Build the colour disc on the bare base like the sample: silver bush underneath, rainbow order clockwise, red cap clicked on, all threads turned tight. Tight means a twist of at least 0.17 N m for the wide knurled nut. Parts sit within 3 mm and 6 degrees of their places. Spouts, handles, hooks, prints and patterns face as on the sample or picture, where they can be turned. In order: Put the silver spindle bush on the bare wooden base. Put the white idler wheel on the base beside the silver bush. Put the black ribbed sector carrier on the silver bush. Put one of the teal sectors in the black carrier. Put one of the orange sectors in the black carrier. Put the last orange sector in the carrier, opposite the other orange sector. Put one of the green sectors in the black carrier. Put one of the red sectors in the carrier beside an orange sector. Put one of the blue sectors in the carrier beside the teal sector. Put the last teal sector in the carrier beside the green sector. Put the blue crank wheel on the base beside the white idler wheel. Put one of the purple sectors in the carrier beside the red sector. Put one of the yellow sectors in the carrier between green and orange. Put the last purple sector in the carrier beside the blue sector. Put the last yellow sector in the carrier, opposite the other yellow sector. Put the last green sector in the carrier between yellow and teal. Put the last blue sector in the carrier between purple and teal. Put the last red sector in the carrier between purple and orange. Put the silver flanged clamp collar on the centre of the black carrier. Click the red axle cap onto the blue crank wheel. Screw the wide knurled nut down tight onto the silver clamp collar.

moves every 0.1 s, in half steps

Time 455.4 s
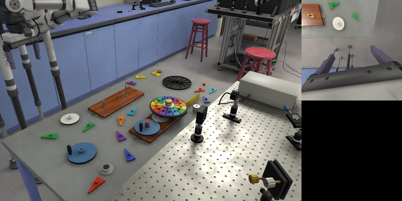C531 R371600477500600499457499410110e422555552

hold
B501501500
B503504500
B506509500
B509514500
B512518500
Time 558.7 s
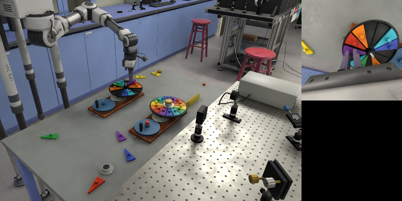C531 R473655556501600500493500400010e407574615

hold
hold
R501510502
R501520502
R500520500
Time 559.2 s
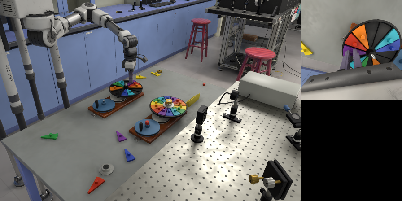C531 R473658557501600500493500400010e407575615

R500514500501502502506
R500508500
R500502500500500500500
hold
hold
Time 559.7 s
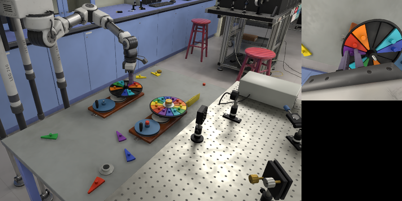C531 R473659557501600500493500400016e408576615

hold
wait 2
R500482500500500500510
R501464504500502500500e493478501
R505462522500518500500e484474502
R508474542500538500500
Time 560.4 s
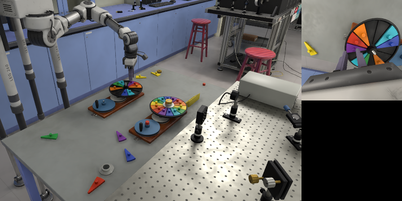C531 R474653560501600500484500401026e406572615

R514496570500562500500
R519516592500578500500
R521528601500588500500e470524516
R522528602500590500500e474520513
R522528602500590500500e482522509
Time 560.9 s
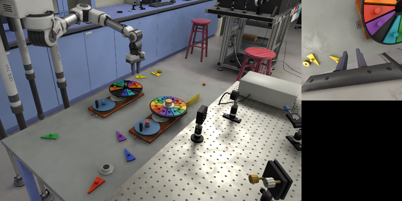C531 R479657584500600499422500438026e398577619

R519528602500590500500
R520530599502590499500
R519532595502584499500
R513532569502560499500e503520500
R507530538502536499500
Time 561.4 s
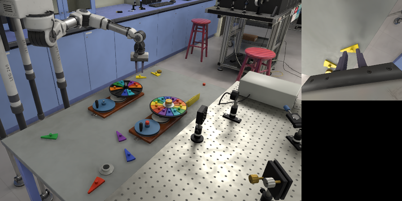C531 R483666607500600500400500501026e395585621

R504518515502516499500
R501508504
hold
R499500498500500500500
R500500500
R500508500
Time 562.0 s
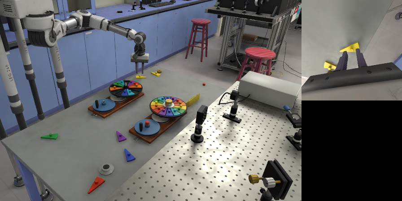C531 R483667608501600500400501505026e396586621

R499518498
R499522498
R500520500
R502516499
R502512499
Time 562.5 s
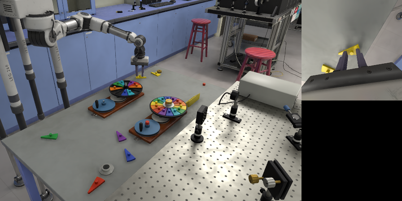C531 R483672608501600500400501505026e396589620

R500506500
hold
R500500500500500500482
hold
hold
hold
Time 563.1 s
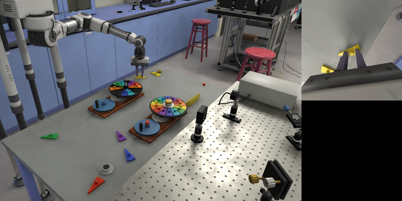C531 R483673608501600500400501505023e396590620

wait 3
R500500500500500500497
hold
hold
R494486489
R485470474500502500500
R472458445500504500500
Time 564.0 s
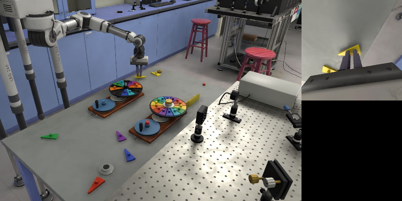C531 R482670605501600500400501506010e395588621

R460454420500506500500e481462505
R450454404500506500500e484458502
R446454400500506500500e486460501
R447456397498506501500e492466499
R445456395498506501500e503470495
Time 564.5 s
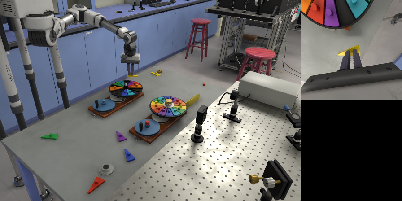C531 R469658581501600500401501511010e391578621

R445458395498508501500e508472494
R447458397498508501500e514470492
R448460396498506501500e524474489
R450466402500506500500e532476485
R460494420500506500500
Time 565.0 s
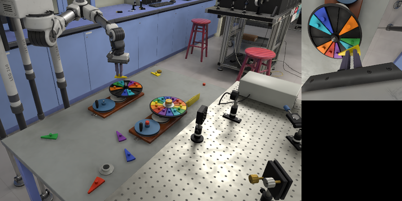C531 R455648553501600501402501517010e395570619

R470522442498504501500
R484540470
R494542489
R499526498
hold
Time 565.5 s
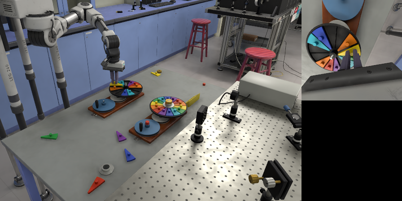C531 R451655546500600500402500519010e401575618

hold
R501510502
R503520500
R502520499
R500514500500500500506
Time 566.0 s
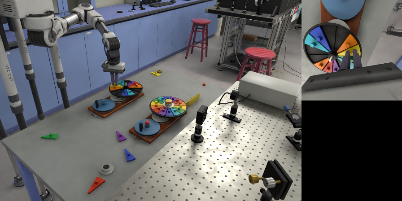C531 R452658546500600500402500519010e401577618

hold
hold
hold
hold
hold
R500482500
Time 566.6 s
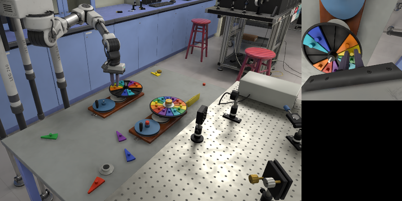C531 R452659546500600500402500519016e401577618

R500464497500500500510e498476497
R504460482500504500500e514472489
R506470459500510500500
R514488428500520500500
R519506401500526500500
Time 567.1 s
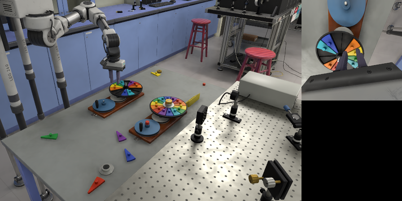C531 R453652537501600500404501527026e409573614

R521516387500530500500e614516428
R521518384500530500500e611518418
R522518386500530500500e602518412
R522518386500530500500e592520407
R521516384500532500500e583524404
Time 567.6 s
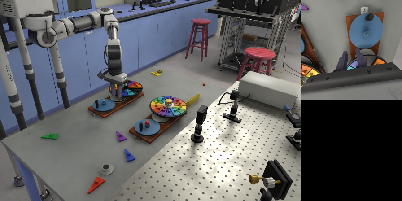C531 R459656507500600501415500552026e437578592

R521516384497530500500e572522397
R522518386499530498500e562518398
R521518387500530500500e554520397
R519518386500530500500e545522393
R522518386499530498500e537522392
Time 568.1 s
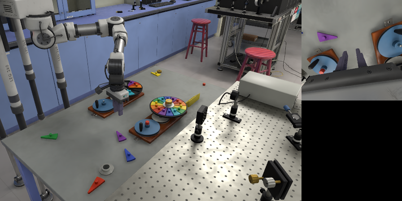C531 R464660479500600500430499572026e454584564

R520518390499530498500e528524394
R519520401499528498500e519520401
R514528430500518500500e510518431
R510526461499510498500
R504516486
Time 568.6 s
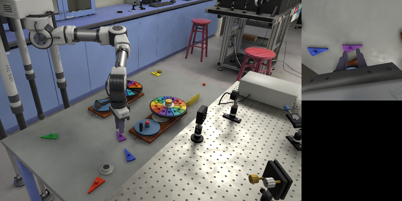C531 R469667454500600500449500586026e459589542

hold
hold
R500500500
R500502500
R500510500
R500518500
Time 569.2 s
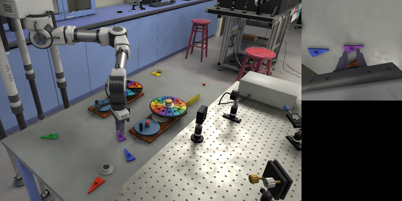C531 R469668453501600500449501586026e459590542

R500522500
R500520500
R500516500
R500512500
hold
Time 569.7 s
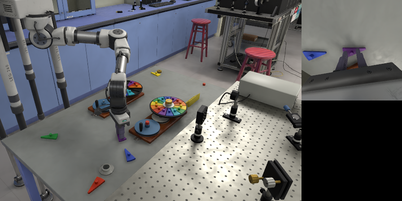C531 R469673453501600500449500586026e459593541

hold
R500500500500500500482
hold
hold
hold
hold
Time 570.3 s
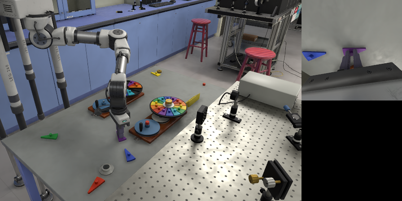C531 R469673453501600500449501586010e459593541

hold
R500500500500500500497
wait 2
R499486508500504500500
R499472524500510500500
R495462555500520500500
R490462584500530500500e488468586
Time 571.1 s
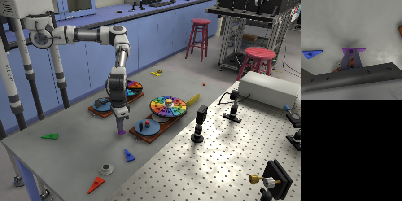C531 R468667461501600500459501591010e458590547

R488464604501536502500
R487466610501540502500e471464605
R487466610500542503500e462466604
R487466610500540500500e454468603
R488466611500540500500e446470599
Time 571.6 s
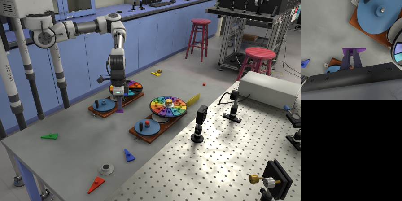C531 R464658491501600500494501600010e449581575

R488466611501540502500
R487466610501540502500
R489466608500540500500
R489468605500540500500e416476584
R488474598501536502500e421476568
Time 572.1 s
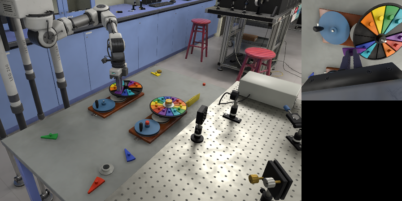C531 R461649520501600499530500595010e429574600

R491496573501528502500
R496518547501518502500
R499534521
R499538506
R500524500
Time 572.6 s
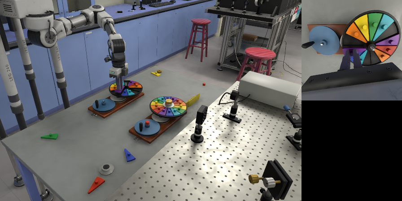C531 R460654528500600500541500591010e420576607

hold
R500500500
hold
R500502500
R500510500
R500518500500502500500
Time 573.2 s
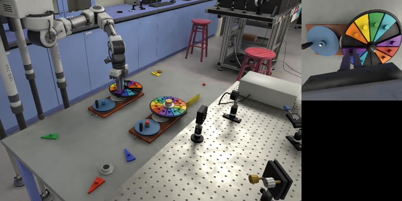C531 R460657528500600500540500591010e421577607

R500518500
R500514500500500500506
hold
hold
hold
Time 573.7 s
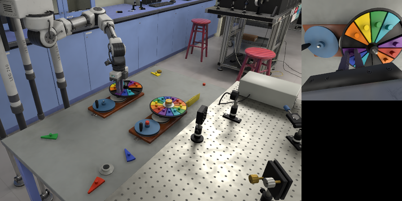C531 R460659528500600500541500591016e421579607

hold
hold
R500482500500500500510
R501460502e491474505
R507444512499496498500e482464506
R515442526500488500500
